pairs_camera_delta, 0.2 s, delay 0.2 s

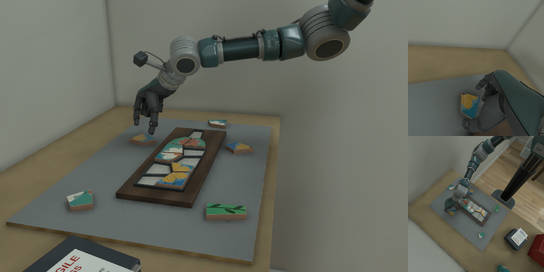R -158 -29 893, -20 96 20, -60 -29 75, 45, tips 15 6 124, 15 88 125, 6 44 74, -10 40 66, -21 39 59. Base. Camera 354, 0 -93 -36

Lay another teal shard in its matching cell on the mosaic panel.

position x=-4 y=+7 z=+5 rotation rx=+0.5 ry=-2.9 rz=-1.3 grip=-1 thumb thumb_x=-1 thumb_y=+0 thumb_z=+0 index index_x=+0 index_y=+1 index_z=+0 middle middle_x=-1 middle_y=+0 middle_z=-1 ring ring_x=+0 ring_y=+0 ring_z=-1 little little_x=+0 little_y=+0 little_z=+0 | base forward=+0 left=+0 turn_left=+0.0
